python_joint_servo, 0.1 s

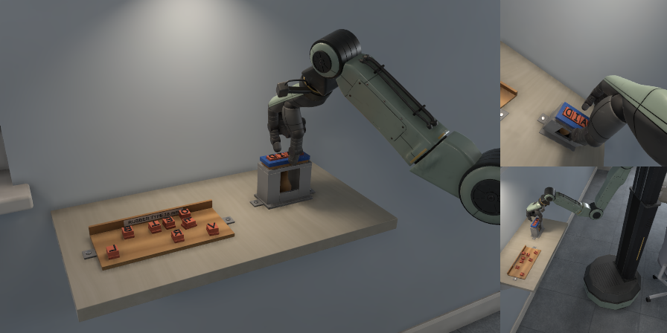R joints 7 18 107 -17 -91 22, 654 -118 113, 1 -1 -100, 82 -58 2, 30, tips 19 21 149, 20 88 150, 8 51 86, -13 48 78. Torso joints 715. Base. Camera 252 764 511, 44 -80 -41, -87 -49 1
arm.servo_j([0.130, 0.315, 1.871, -0.293, -1.580, 0.389])
arm.gripper.move(0.030)
arm.move_thumb(0.019, 0.021, 0.149)
arm.move_index(0.020, 0.088, 0.150)
arm.move_middle(0.008, 0.051, 0.086)
arm.move_ring(-0.013, 0.048, 0.078)
torso.move(0.715)
base.move(0.000, 0.000, 0.000)

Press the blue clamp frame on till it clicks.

arm.servo_j([0.130, 0.317, 1.882, -0.288, -1.590, 0.378])
arm.gripper.move(0.027)
arm.move_thumb(0.019, 0.024, 0.149)
arm.move_index(0.019, 0.087, 0.150)
arm.move_middle(0.008, 0.053, 0.089)
